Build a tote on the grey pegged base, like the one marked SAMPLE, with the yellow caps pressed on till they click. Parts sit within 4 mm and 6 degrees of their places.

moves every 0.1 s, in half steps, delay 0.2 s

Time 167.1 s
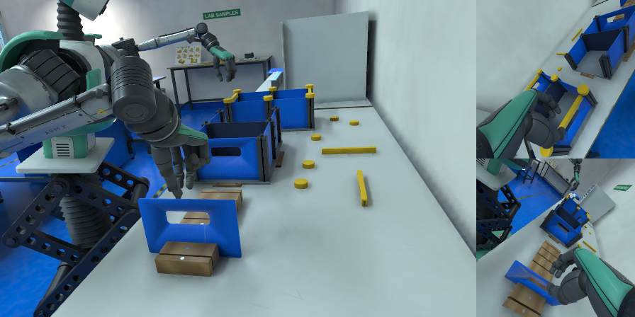C521 R470563380501600506523494597016t515532624i524562625m506562625r490540566l479539560e387534360 L487545607501600498420501560026t515474624i523433626m506433625r490460566l479461559e388508612

R500530500t500501500i499500500m500499500r500499500l501500500
R500516500t500498500i500500501m500501500l500500501
R500506500t500496501r500500501l500500501
hold
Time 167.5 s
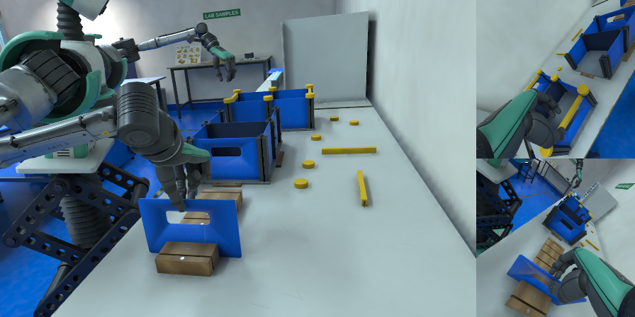C521 R470570380501600506523494597012t515534624i523562625m506561625r490540566l479539559e386534361 L487545607501600499420501560026t515474624i523433626m506433625r490460566l479461559e388508612

hold
Rt500501500i500496499m500498500
Rt500504500i500493499m500496500
Rm500496500
Ri500495500m500496500
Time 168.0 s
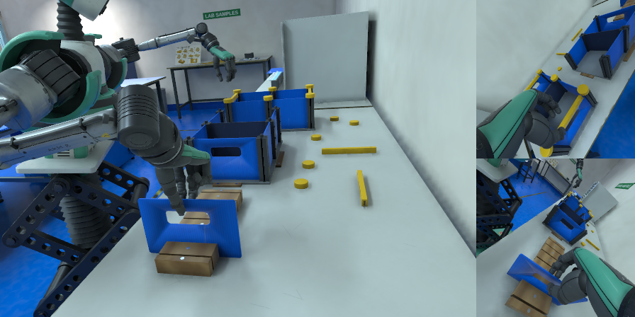C521 R470570380501600506523494597012t515533624i524559625m506560625r490540566l478539559e385534361 L487545607501600499420501560026t515474624i523433626m506433625r490460566l479461559e388508612

Rt500503500i500496500m500496500
Rt500503500i500496500m500496500
Rt500503500i500496500m500495500
Rt499500500i500499500m500495500
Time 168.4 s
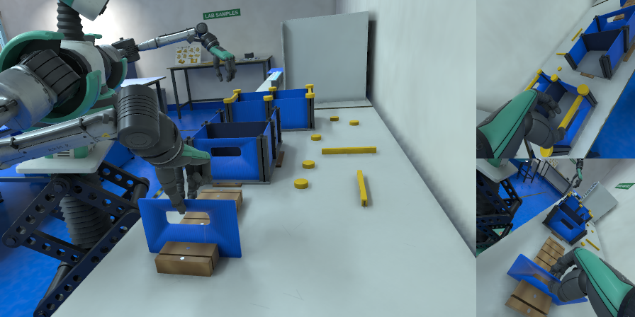C521 R470570380501600506523494597003t515537624i524553625m506555625r490540566l478539559e385534361 L487545607501600499420501560026t515474624i523433626m506433625r490460566l479461559e388508612

Rt500503499i499498499m500500499
Rt500508497i499497498m500499498r500500497l501501498
Rt501509497
R500492500i499496499m500498499r500500497l501500497
